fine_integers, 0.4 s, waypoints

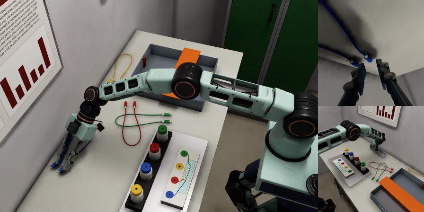R 779 246 43, 26 66 -71, -93 37 0, 28. Base. Camera 223 763 1105, 22 -63 -74, -94 -33 0
77915,24562,4273,-13585,20163,5691,2772,0,0,0

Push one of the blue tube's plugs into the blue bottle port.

78256,24492,3164,-13521,20169,5604,2773,44,41,-1
